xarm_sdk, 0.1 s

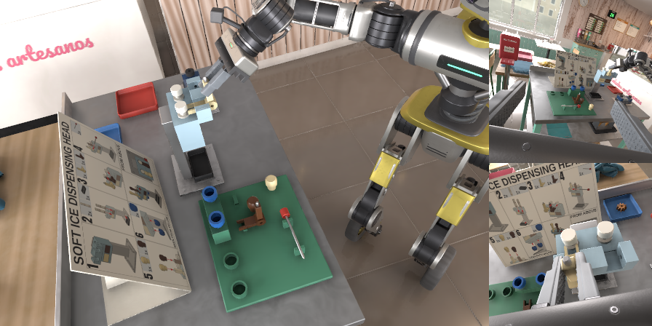R 504 -404 299, 67 -41 -61, -52 -85 1, 15. L 348 337 395, 59 -80 -7, -80 -60 8, 110. Camera 895 130 833, -41 -48 -78, -66 75 -11
right.set_servo_cartesian([503.5, -403.8, 298.9, 179.4, -52.1, -30.8])
right.set_gripper_position(115)
left.set_servo_cartesian([348.5, 337.5, 394.8, 130.2, -84.1, -3.6])
left.set_gripper_position(850)

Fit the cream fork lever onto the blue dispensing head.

right.set_servo_cartesian([507.5, -406.8, 298.5, 179.4, -52.1, -31.3])
right.set_gripper_position(0)
left.set_servo_cartesian([348.4, 337.5, 394.8, 130.2, -84.1, -3.5])
